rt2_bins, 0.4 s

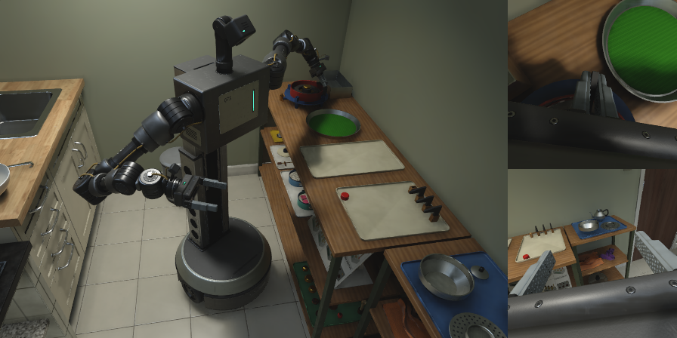R 413 -364 328, 83 56 -7, 56 -82 14, 110. L -29 879 151, 64 9 -77, 13 -99 0, 8. Base. Camera 1031 -878 1061, -53 58 -62, 72 69 2

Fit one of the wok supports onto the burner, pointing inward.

0 128 128 128 128 128 128 0 128 128 121 128 128 128 255 128 128 128
